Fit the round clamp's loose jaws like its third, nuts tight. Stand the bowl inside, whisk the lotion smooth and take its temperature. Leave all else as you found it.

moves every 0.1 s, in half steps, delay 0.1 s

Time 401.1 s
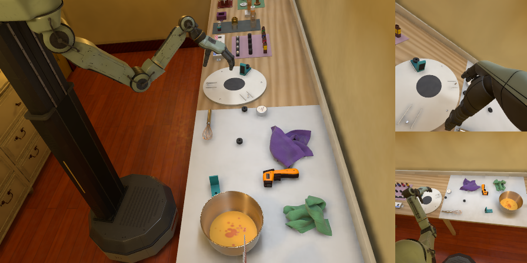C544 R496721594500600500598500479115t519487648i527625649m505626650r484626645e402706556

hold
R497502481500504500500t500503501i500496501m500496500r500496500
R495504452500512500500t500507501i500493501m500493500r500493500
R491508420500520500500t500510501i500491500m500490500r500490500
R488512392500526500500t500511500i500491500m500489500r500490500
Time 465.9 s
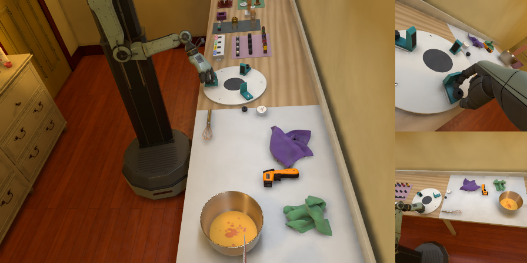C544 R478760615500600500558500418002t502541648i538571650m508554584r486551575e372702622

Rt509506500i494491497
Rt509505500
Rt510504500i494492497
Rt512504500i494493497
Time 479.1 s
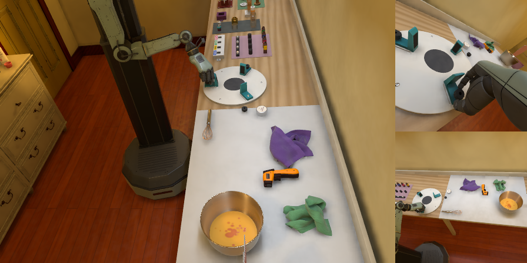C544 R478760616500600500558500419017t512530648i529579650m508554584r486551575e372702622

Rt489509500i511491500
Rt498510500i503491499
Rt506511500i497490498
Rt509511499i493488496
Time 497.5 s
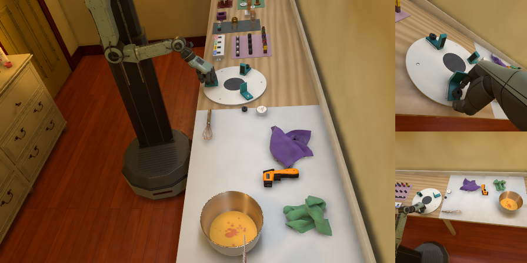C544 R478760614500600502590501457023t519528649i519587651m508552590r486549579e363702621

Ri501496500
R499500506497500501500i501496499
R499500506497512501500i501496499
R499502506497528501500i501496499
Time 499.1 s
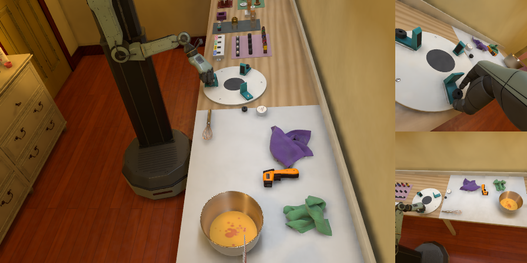C544 R478760614500600501564501424017t519530649i520581650m508552590r486549579e370702622

Rt501500500i501496500
Ri501496500
Ri500496500
Ri500496500
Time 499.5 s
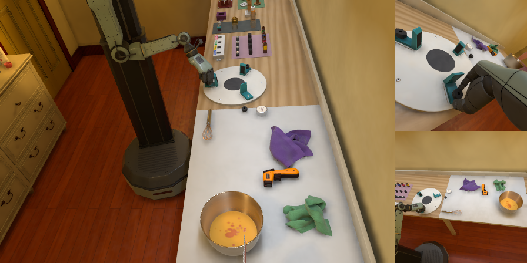C544 R478760614500600501564501424015t519530649i521576650m508553590r486549579e370702622

Ri500496500
Rt500502500i500499500
Rt501507499i501496499m500500499r500500499
Rt501511497i501492497m500499496r500500496
Rt501513497i502489497
Rm500500496r500500496
R500500500t501512497m500500496r500500497
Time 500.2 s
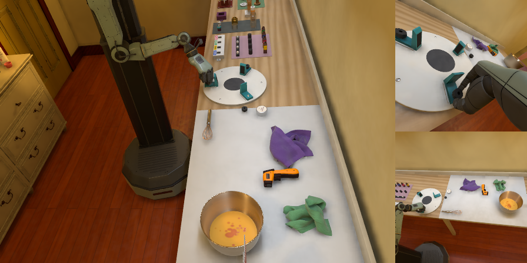C544 R478760614500600501564501424012t519532648i521574650m508552586r486549576e370702622

Rm500500496r500500497
Rm500500496r500501497
hold
Ri501489497m500500496r500501497
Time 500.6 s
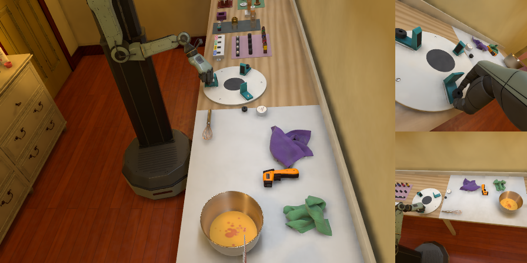C544 R478760614500600501564501424012t519532648i521574650m508552581r486549572e370702622

hold
Rm500500497r500501497
Rm500501498
R500500500500508500500
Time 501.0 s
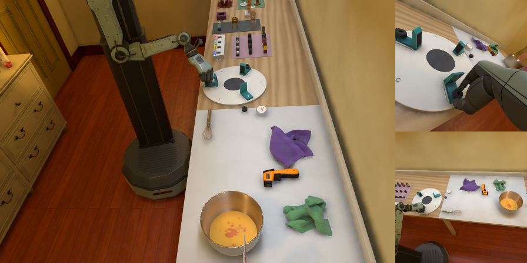C544 R478760614500600501564501424012t519532648i521574650m508552578r486551569e370702622

R500500500500524500500
R499500502502536501500
R499500502501540503500
R499500502499540502500
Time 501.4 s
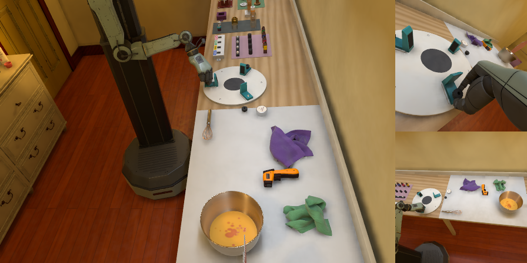C544 R478760615500600502548501412013t518532648i521574650m508553577r486551568e375702623

R499500502500540500500
R499500502500544500500
R499500502499546502500
R499500502501546503500
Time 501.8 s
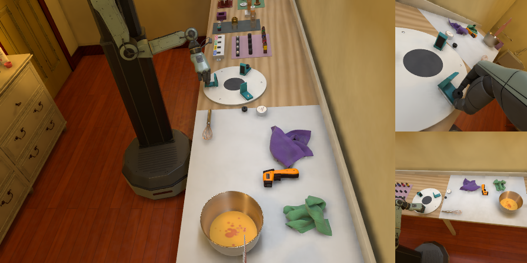C544 R477760615501600501518501402013t518532648i521574650m508553577r486551568e384701625

R499500502502542501500
R502500501500526500500
hold
R500500500t504512498m500501499r500501499
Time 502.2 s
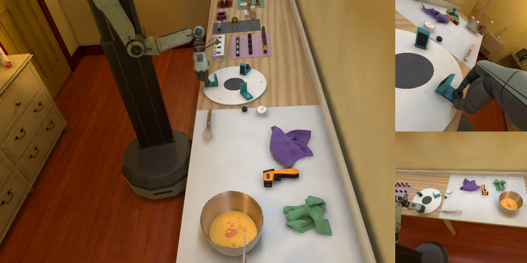C544 R477760615501600500493501400013t517532648i521574650m508553577r486551568e391700627

hold
R500500500500500500500t503509499i501492498
Rt500503499i500497499m500499500r500499501
Rt499500500i500501500m500499501
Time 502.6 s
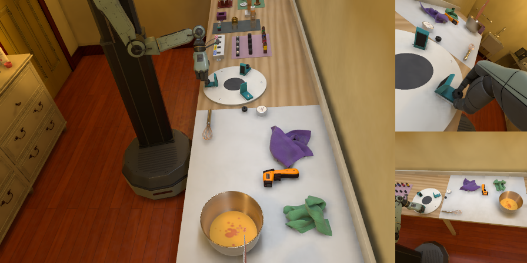C544 R477760615501600500493500400014t518531649i521576650m508553576r486551568e390700626

Rt499499500
Ri500501500
Rt500499500
Rt500497500i499503500
Rt501494499i499507499m500500502r500499503
Rt501496500i499507500m500497505r500499506
Rt501499500m500499508r500499506
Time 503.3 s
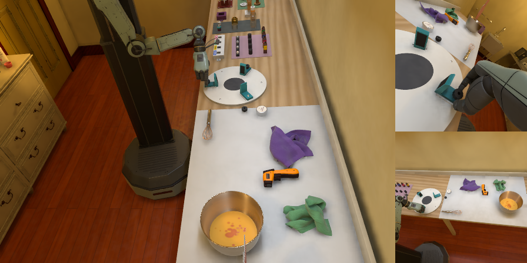C544 R477760615501600501493501400022t518526648i520581650m508553578r486550570e390700626

Rt501502500m500500507r500499507
Rm500501506r500499506
Rt501502500m499501504
hold
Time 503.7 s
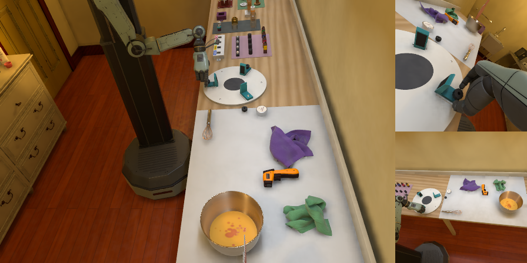C544 R477760615501600501493501400022t519527648i520584650m508552587r486549578e390700626

Rm500501502
Rm500500502
R500500500500496500500
R502500501500480500500
R502500501500464500500
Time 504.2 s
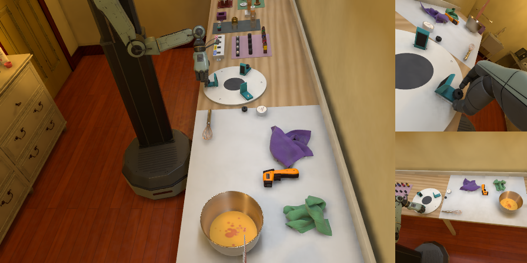C544 R477760615501600501496501400021t519528648i520584650m508552589r486549579e389700626

R502498501500456500500
R502500501501454498500
R503500499501456498500
R500500500501458498500
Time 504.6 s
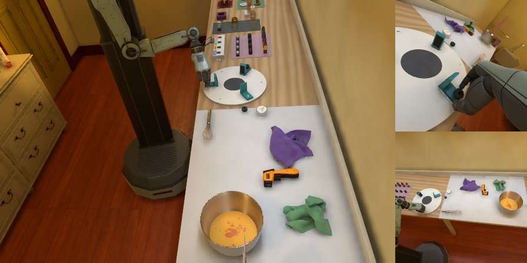C544 R478760615501600501529501404021t519528648i520584650m508552589r486549579e379702624

R500500500500460500500
R500500500498462499500
R502500501501460498500
R501500503501460498500
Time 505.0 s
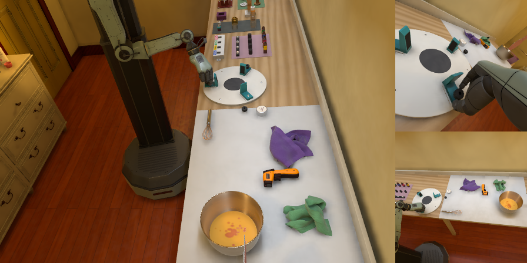C544 R478760616500600501557501418021t519528648i520584650m508552589r486549579e371702622

R500500500501460498500
R500500500501460498500
R498500499500462500500
R500500500500464500500
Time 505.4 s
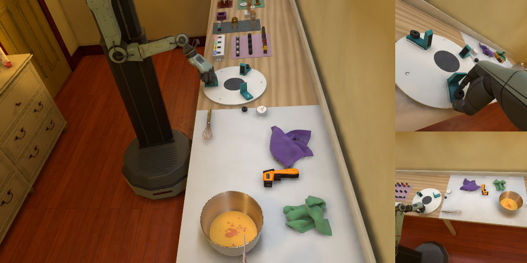C544 R478760616500600501579501439021t519528648i520585650m508552589r486549579e365702621

R502500501501466498500
R503500503501466498500
R501500503500466500500
R502500505500506500500i500498499
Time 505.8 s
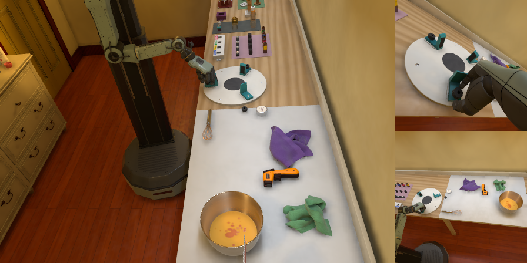C544 R478760613500600503593501463022t519528648i519586650m508552590r486549579e362702622

hold
Ri500498499
Ri500499500
R503500503497498501500
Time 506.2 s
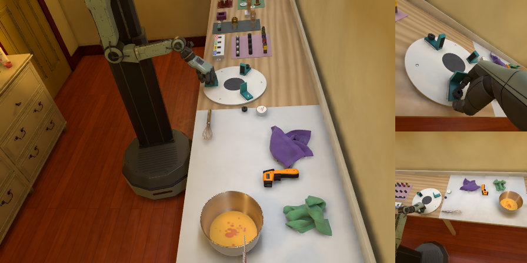C544 R478760614501600503589501455021t519528648i520584649m508552590r486549579e362702621

R502500505497500501500t500496500i500503500
R502500505497504501500t500493500i500507500
R501500503497506501500t500491500i500512500
R501500503499506502500i500511500
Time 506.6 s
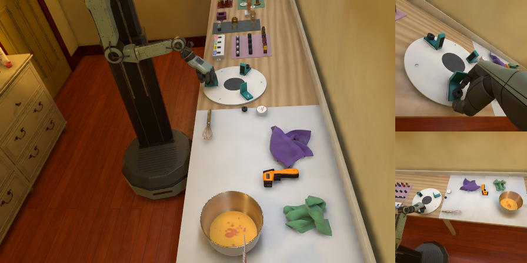C544 R478760614501600502588500452030t519522648i519591650m508552590r486549579e363702621

R501500503500508500500i500508500
R502500501500508500500i500504500
R500500500499508502500
R500500500499508502500i500500501
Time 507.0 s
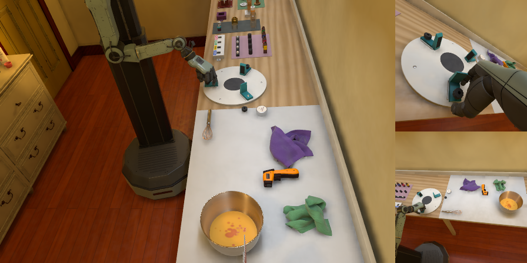C544 R478760615501600502585501448037t519519648i519598650m508552590r486549579e364702621

R500500500500508500500i500497500
R500500500500506500500i500496500
R500500500500504500500i500496500
hold
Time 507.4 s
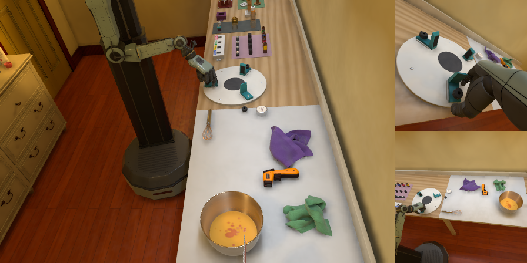C544 R478760615500600502582501443036t519518648i519596650m508552590r486549579e364702621

Ri500499500
hold
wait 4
R500500500500496500500
R500500500500486500500
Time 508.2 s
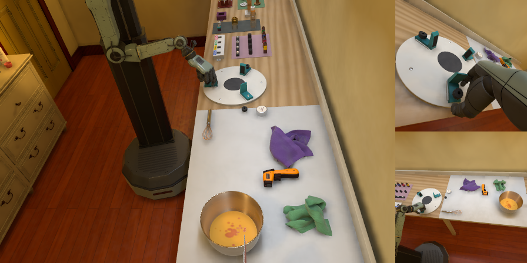C544 R478760615500600502583501444036t519518648i519594650m508552590r486549579e364702621

R499500502500474500500
R499500502500468500500
R501500503500468500500
R500500500500500500500
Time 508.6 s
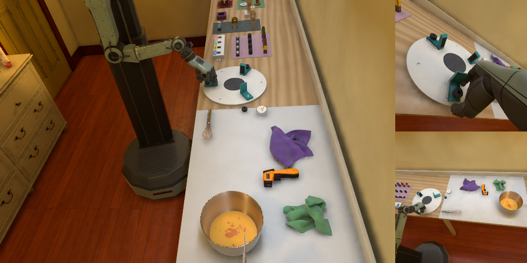C544 R478760614500600502593501462036t519518648i518595650m508552590r486549579e362702622

Ri502498500
hold
hold
Ri501499501
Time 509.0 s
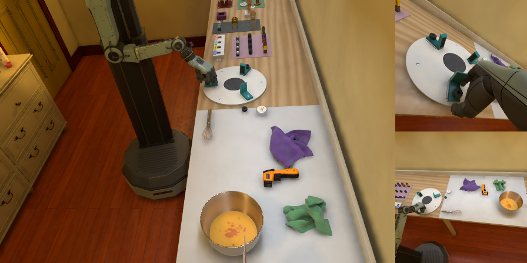C544 R478760614500600502590501457036t519518648i519595650m508552590r486549579e362702621

hold
R500500504500508500500
R500500504500524500500i501498500
R501500503500536500500
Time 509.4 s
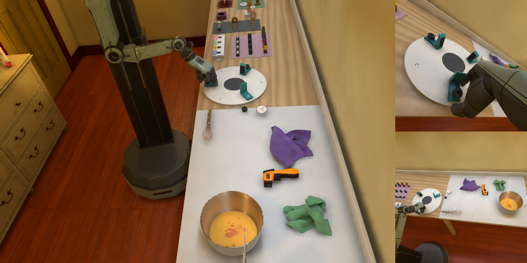C544 R478760614500600502586501449036t519518648i520595650m508552590r486549579e363702621

R500500500500538500500
R500500500499538502500
R500500500499538502500i499501500
R500500500500528500500
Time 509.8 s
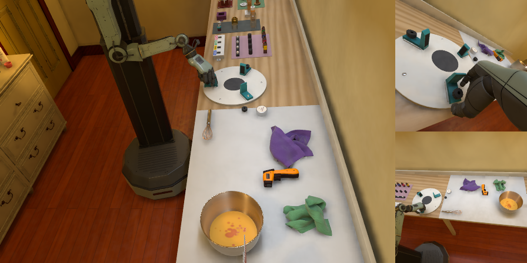C544 R478760615500600502568501426035t519518648i520593650m508552590r486549579e368702621

hold
hold
hold
hold
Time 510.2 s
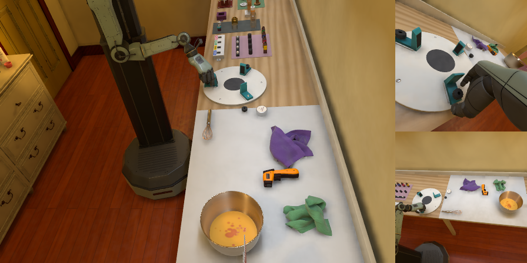C544 R478760615501600502564501423036t519518648i519594650m508552590r486549579e369702622

Rt500502500i500497499
Rt500505500i500494499
Ri500495500
Rt500504500i500496500
Rt500503500i500496500
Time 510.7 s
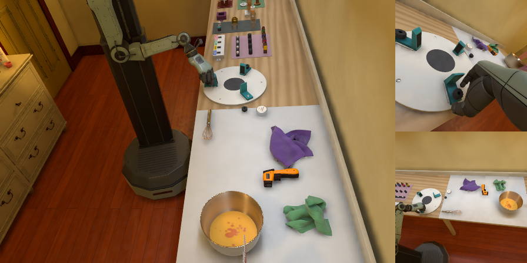C544 R478760615501600502564501423028t519523649i519589650m508552589r486549579e369702622

Rt500503500i500495500
Rt500504500
Rt500504500i500496500
Rt500504500i500495500
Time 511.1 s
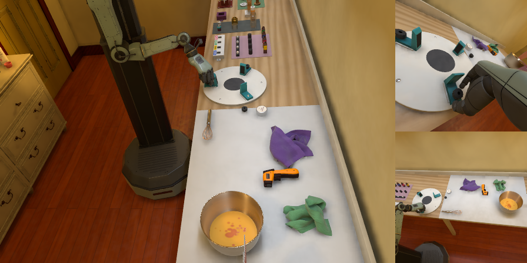C544 R478760615501600502564501423022t519527649i520585650m508552589r486549579e369702622

Rt500504500
Rt500504500i500495500
Rt500504500i501495500
Rt500504500i501495500
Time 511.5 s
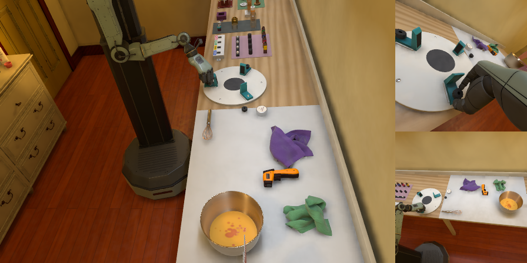C544 R478760615501600502564501423015t519531649i520579650m508552589r486549579e369702622

Rt500499500i501495500
Ri500495500
Rt500504499i500498499
Rt501508498i501495498m500500497r500500498
Rt501507499i501496499m500500496r500500496
Ri500496499
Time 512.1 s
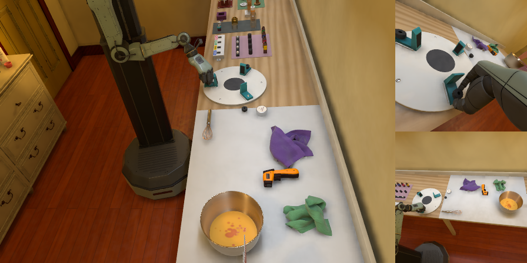C544 R478760615501600502564501423013t519532648i521575650m508552588r486549578e369702622

Rm500500496r500500497
Rt500506499m500500496r500500497
Ri501495499m500500496r500500497
Rt501507499m500500496r500501497
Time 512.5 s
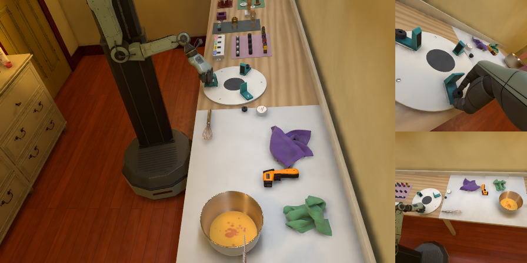C544 R478760615501600502564501423013t519532649i521576650m508553583r486549574e369702622

Rr500501497
Rm500501497
Ri501494498r500501498
Rt501507498m500501498r500501498
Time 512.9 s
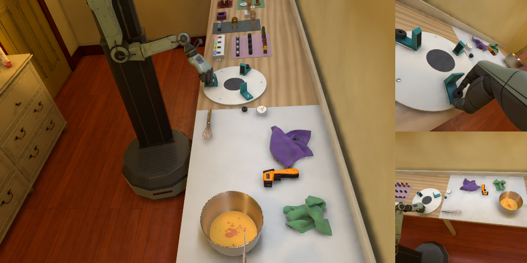C544 R478760615501600502564501423013t519532649i521576650m508554578r486550570e369702622

Rt501508498m500500498r500501498
Rm500500498
R500500500500504500500i501493498r500501499
R500500500500520500500
R500500500499534502500t501508498
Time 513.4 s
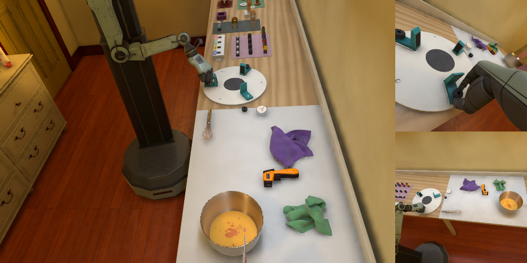C544 R477761615501600502559501419012t519533648i521575650m508554576r486551568e371702622

R501500503499538502500t501509498
R499500502500540500500t502510498i501492498
R499498502500540500500t503512498i501490498
R500498500499542502500
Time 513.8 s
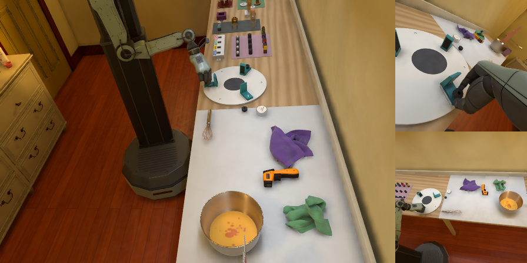C544 R477760615501600502529501404012t518533649i521575650m508554576r486552568e378702623

R502500501499544502500i501490497
R501500503500546500500t503512497
R501500503500544500500
R502500501499530502500
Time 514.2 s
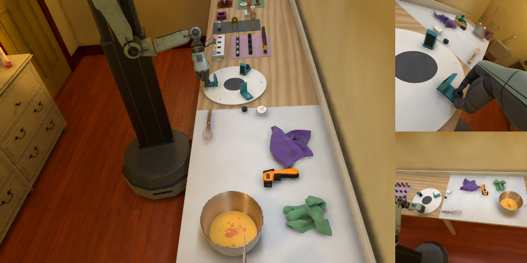C544 R477760615502600501499501400012t518533649i521575650m508554576r486552568e388700626

hold
hold
R500500500500500500500t503510498i501492498
Rt501504499i500497499
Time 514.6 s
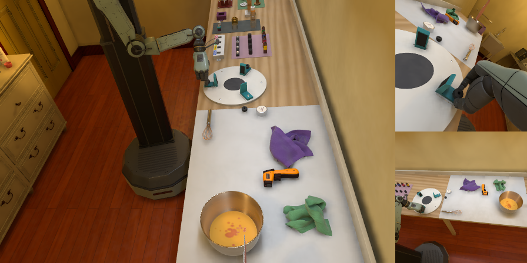C544 R477760615501600500494501400012t518533648i521575650m508554576r486552568e390700626

Rt500499500i500501500
hold
Rt500499500
Rt500499500i500501500
Rt500498500i499502500
Rt501494500i499507500m500500502r500499502
Rt501492500i499510500r500498506
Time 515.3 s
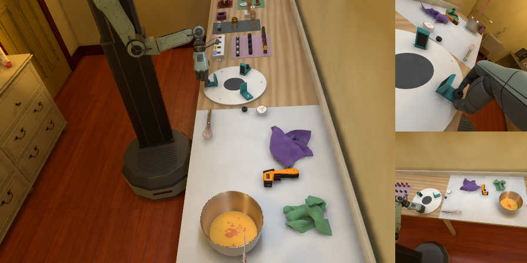C544 R477760615501600500494501400017t517530648i520578650m508554576r486552568e390700626

Rt501490500i499512500m500499508r500497508
Rt501491500i499510500m500500507r500498508
Rt501495500i500507500m500500507r500499506
Rm500500506
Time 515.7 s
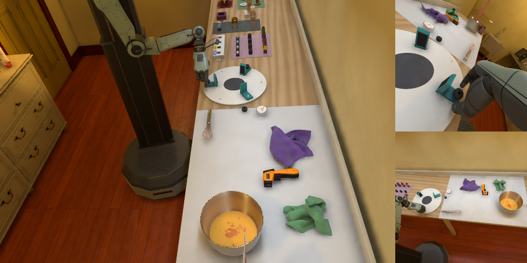C544 R477761615501600500494501400034t519519649i519592650m508553584r486548577e390700626

hold
hold
Rm500500501
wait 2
R500500500500492500500
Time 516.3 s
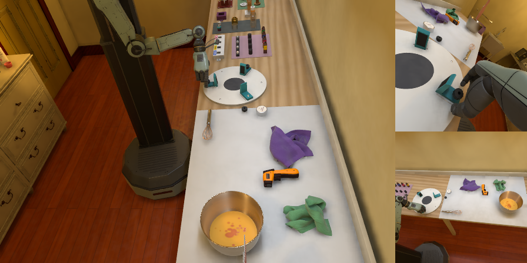C544 R477761615501600500494501400036t519518649i519594650m508553589r486548579e390700626

R500500500500474500500
R502500501500460500500
R503498499501454498500
R503498499501456498500
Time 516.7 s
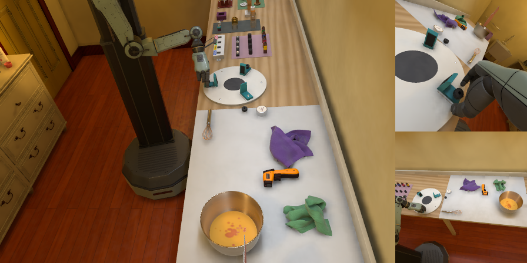C544 R478761616501600501516501401036t519518649i519594650m508553589r486548579e383701625

R502500501500458500500
R502500501500460500500
R502500501501460498500
R500500500501460498500
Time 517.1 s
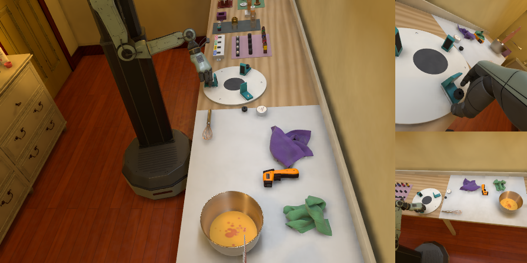C544 R478760616500600501547501411036t519518649i519594650m508553589r486548579e374702623

R498500499501460498500
R500500500499460497500
R500500500500460500500
R500500500500460500500
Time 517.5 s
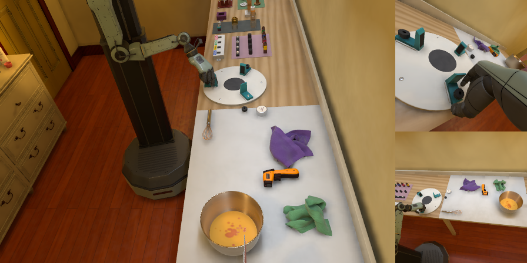C544 R478760616500600501572501430036t519518649i519594650m508553589r486548579e367702621

R500500500501464498500
R500500500501466498500
R501500503501466498500
R501500503500466500500i501499500
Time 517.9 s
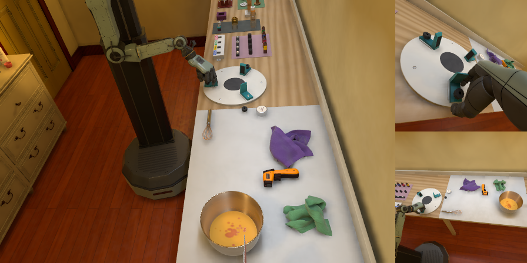C544 R478760615500600501588501452037t519518649i518595650m508553589r486548579e363702621

R501500503500506500500
Ri502498500
hold
Ri502498500
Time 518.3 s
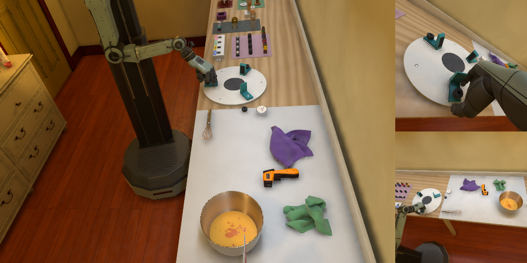C544 R478760615500600502588500452036t519518649i519595650m508553589r486548579e363702621

Ri502498501
R501500503499500502500t500497500i502500501
R502500505499504502500t500494500i502505501
R502500505500506500500t500491500i502509500
